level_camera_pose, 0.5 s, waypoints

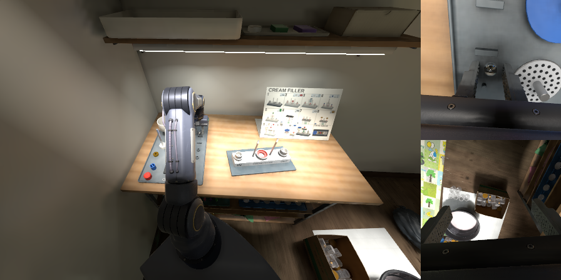R 493 405 -55, 0 100 0, -32 0 95, 110. L -71 625 645, 0 100 0, -100 0 5, 31. Base. Head 43 47. Camera 647, 0 73 68, 100 0 0
R623601236500600500468500595110 L482656411500600500400500505031 B500500500 E500500

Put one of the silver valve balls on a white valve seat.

L483656411500600500400500505016
